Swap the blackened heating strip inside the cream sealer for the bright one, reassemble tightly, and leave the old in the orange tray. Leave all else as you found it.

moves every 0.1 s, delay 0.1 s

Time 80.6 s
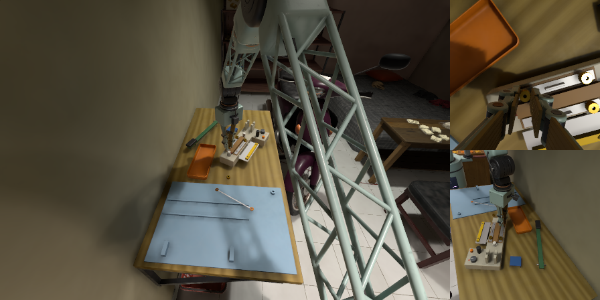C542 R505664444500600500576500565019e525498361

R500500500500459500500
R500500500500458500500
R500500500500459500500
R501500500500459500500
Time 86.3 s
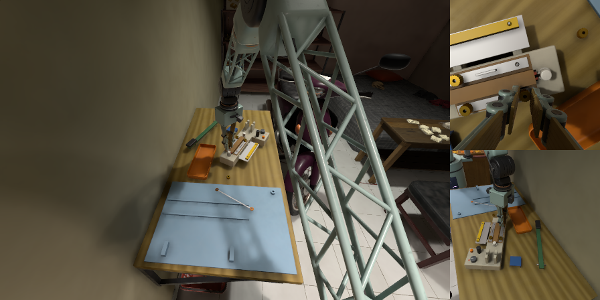C542 R505664444500600500421500438020e525498361

R500500500500495500500
R500500500500479500500
R500500500500465500500
R500500500500459500500
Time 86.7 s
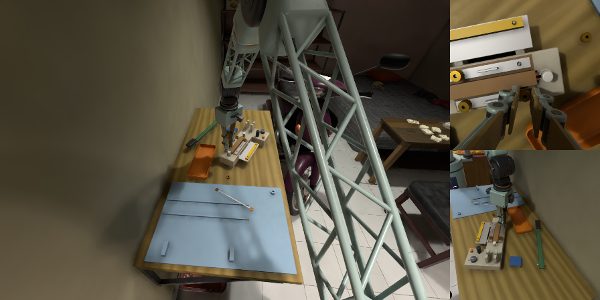C542 R505664444500600500430500428020e525498361

R500500500500459500500
R500500500500459500500
R500500500500459500500
R500500500500459500500
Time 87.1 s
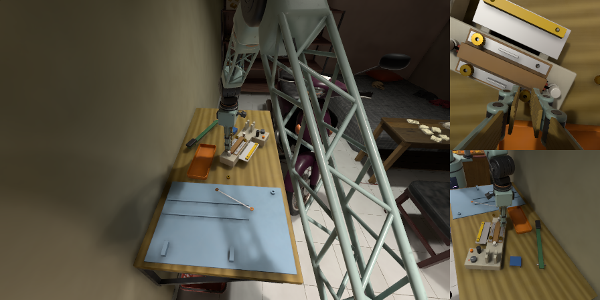C542 R505664444500600500484500401020e525498361

R500500500500459500500
R500500500500458500500
R500500500500458500500
R500500500500459500500
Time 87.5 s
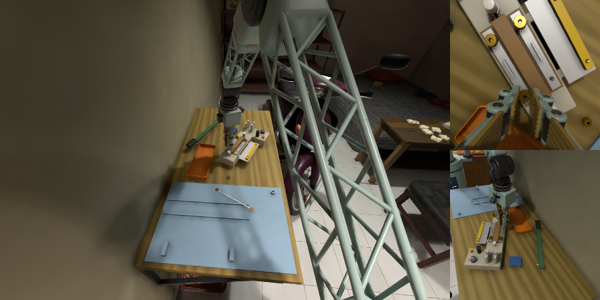C542 R505664444500600500545500411020e525498361

R500500500500459500500
R500500500500459500500
R500500500500458500500
R500500500500458500500
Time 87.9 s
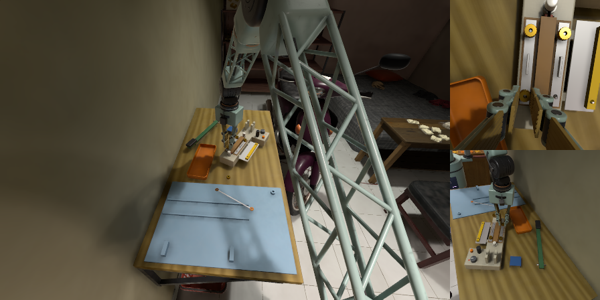C542 R505664444500600500588500453020e525498361

R500500500500459500500
R500500500500459500500
R500500500500459500500
R500500500500459500500
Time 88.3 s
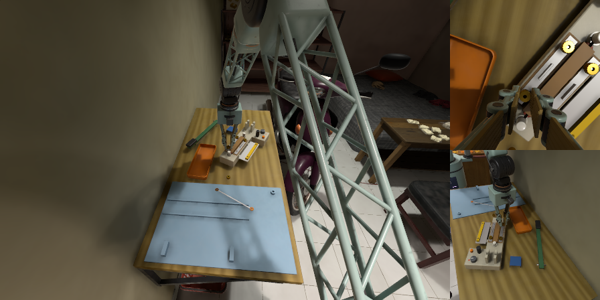C542 R505664444500600500599500513020e525498361

R500500500500458500500
R500500500501458500500
R500500500500459500500
R500500500500459500500
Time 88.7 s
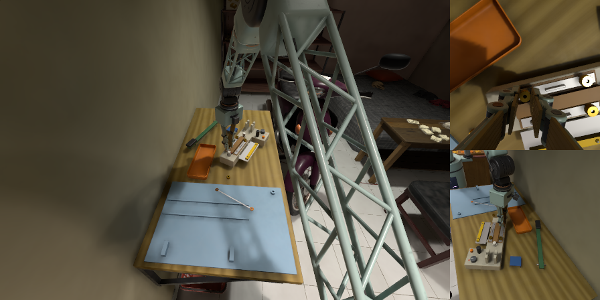C542 R505664444500600500573500569020e525498361

R500500500500459499500
R500500500501458500500
R500500500500458500500
R501500500500459500500
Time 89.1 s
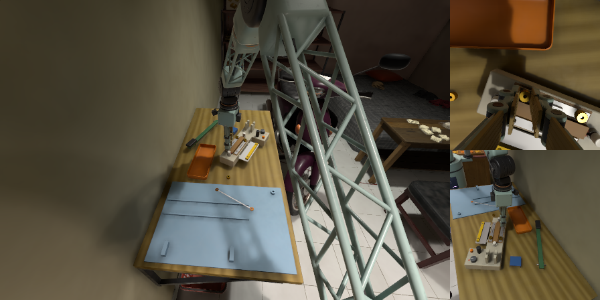C542 R505664444500600500520500598020e525498361

R500500500500459500500
R500500500501459500500
R500500500500459500500
R500500500500459500500
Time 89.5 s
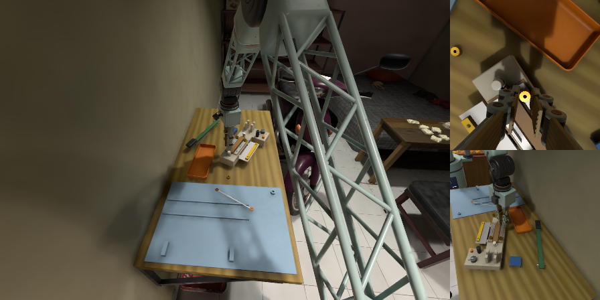C542 R505664444500600500459500591020e525498361

R501500500500459500500
R500500500501458500500
R500500500501458500500
R500500500500467500510
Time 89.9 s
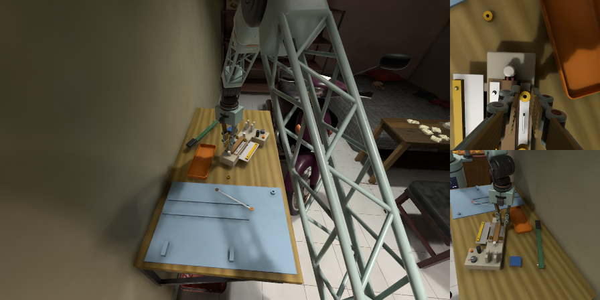C542 R505664444500600500414500550020e525498361

R500500500500483500507
hold
R500500500500500500500
hold
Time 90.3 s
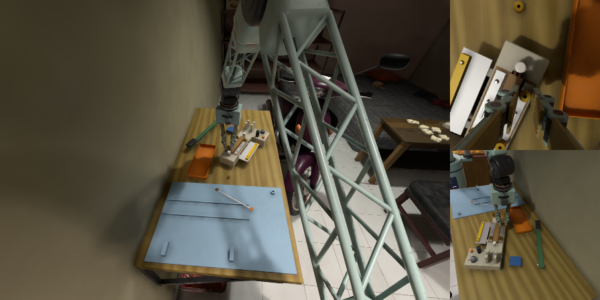C542 R505664444500600500402500522027e525497361

hold
R500500500500508500500
R500500500500524500500
R500500500500537500500
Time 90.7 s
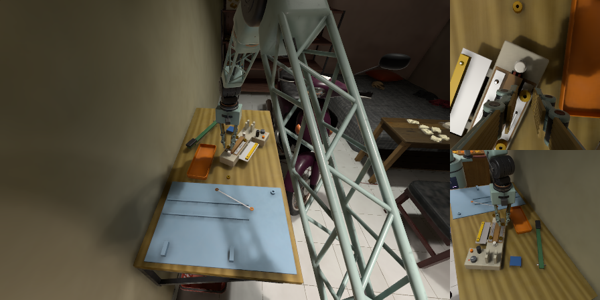C542 R505664444500600500403500526027e525498361

R500500500500541500500
R500500500500541500500
R500500500500541500500
R500500500500542500500
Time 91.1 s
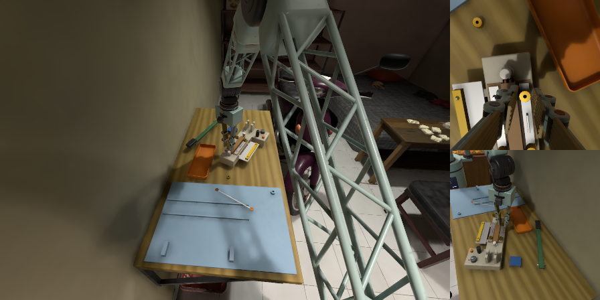C542 R505664444500600500433500574027e525498361

R500500500500542500500
R500500500500541500500
R500500500500541500500
R500500500500541500500
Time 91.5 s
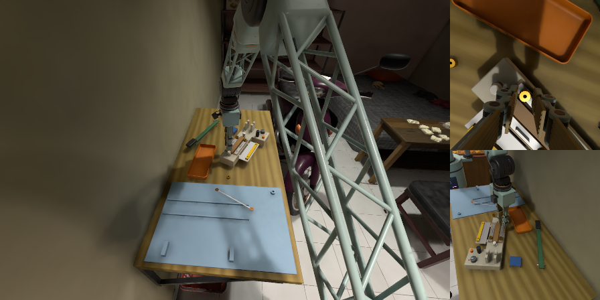C542 R505664444500600500489500599027e525498361

R500500500500541500500
R500500500500541500500
R500500500500541500500
R500500500500541500500
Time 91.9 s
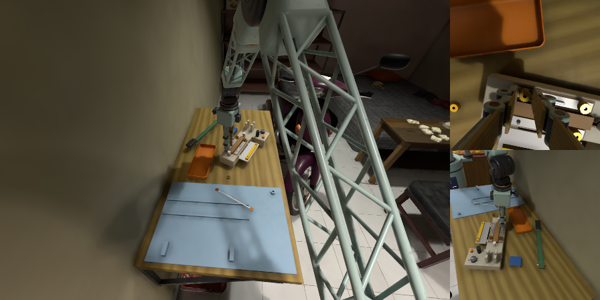C542 R505664444500600500549500587027e525498361

R500500500500541500500
R500500500500542500500
R500500500500542500500
R500500500500541500500
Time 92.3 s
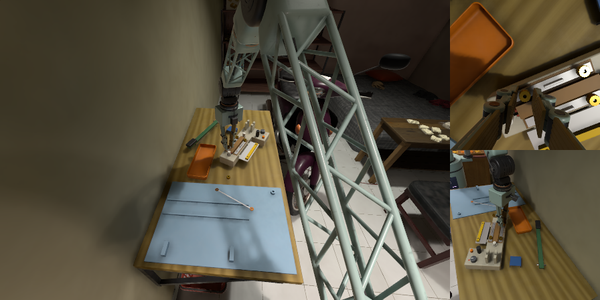C542 R505664444500600500591500542027e525498361

R500500500500541500500
R500500500500541501500
R500501500500541501500
R501500500500541500500
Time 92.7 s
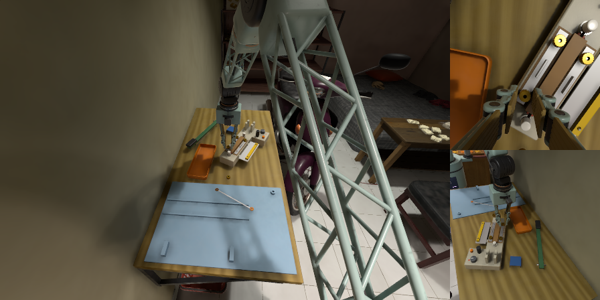C542 R505664444500600500598500482027e525498361

R500500500500541500500
R500500500500541500500
R500500500500542500500
R500500500500542500500
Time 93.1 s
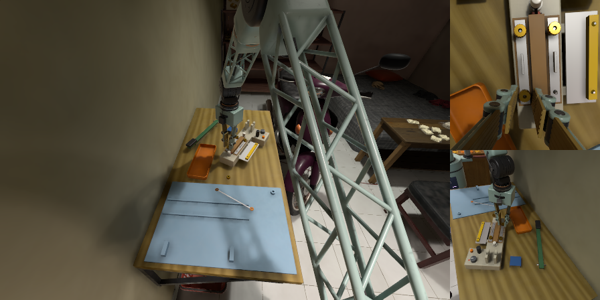C542 R505664444500600500570500429027e525498361

R500500500500541500500
R500500500500541500500
R500500500500541500500
R500500500500541500500
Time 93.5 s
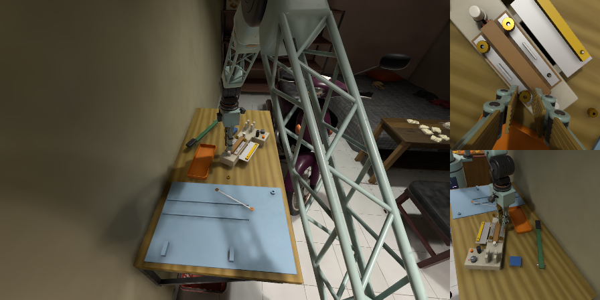C542 R505664444500600500515500401027e525498361

R500500500500541500500
R500501500500541500500
R500500500500541500500
R500500500500541500473
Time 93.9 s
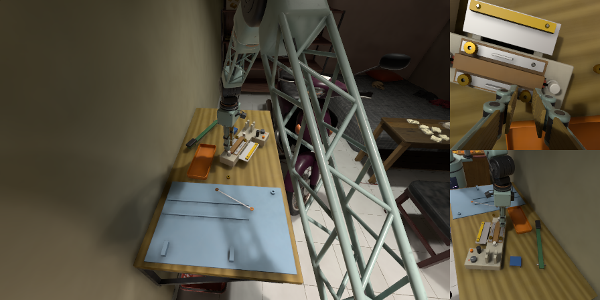C542 R505664444500600500455500411027e525498361

R500500500500531500500
R500500500500514500500
R500500500500503500500
R500500500
